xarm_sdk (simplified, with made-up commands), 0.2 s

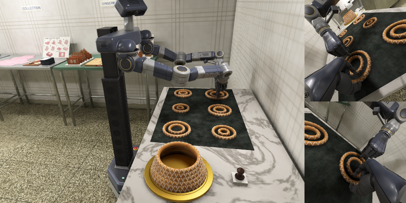R 605 40 37, 0 0 -100, 0 100 0, 12, tips 14 27 125, 15 66 126, 7 43 74, -10 40 66, -22 38 59. L 606 186 38, 0 0 -100, 0 100 0, 12, tips 15 -28 124, 15 -66 126, 6 -43 74, -10 -40 66, -21 -39 60. Base. Camera 457 -1285 617, -21 88 -43, 98 20 -5
right.set_servo_cartesian([604.8, 40.1, 37.1, -179.9, -0.1, 179.7])
right.set_gripper_position(109)
right.move_thumb(14.5, 27.5, 124.5)
right.move_index(15.1, 66.4, 125.6)
right.move_middle(6.6, 43.2, 73.6)
right.move_ring(-9.8, 40.0, 66.0)
right.move_little(-21.6, 38.4, 59.3)
left.set_servo_cartesian([606.0, 186.5, 37.5, -179.8, -0.2, 179.9])
left.set_gripper_position(108)
left.move_thumb(15.4, -27.6, 124.2)
left.move_index(15.2, -66.3, 125.6)
left.move_middle(6.1, -43.2, 74.2)
left.move_ring(-10.1, -40.4, 66.1)
left.move_little(-21.2, -38.7, 59.6)
base.move(0.0, 0.0, 0.0)

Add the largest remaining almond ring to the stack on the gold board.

right.set_servo_cartesian([605.3, 39.8, 23.3, -179.9, -0.1, 179.7])
right.set_gripper_position(32)
right.move_thumb(14.5, 33.4, 124.5)
right.move_index(15.0, 60.4, 125.6)
right.move_middle(6.5, 43.3, 73.8)
right.move_ring(-9.9, 39.7, 65.8)
right.move_little(-21.2, 38.6, 58.7)
left.set_servo_cartesian([605.3, 187.1, 23.7, -179.9, -0.2, 179.9])
left.set_gripper_position(48)
left.move_thumb(14.3, -31.6, 124.2)
left.move_index(15.2, -60.3, 125.6)
left.move_middle(5.7, -43.5, 74.0)
left.move_ring(-10.2, -40.4, 65.7)
left.move_little(-21.0, -39.4, 58.7)
base.move(0.0, -0.2, 0.0)
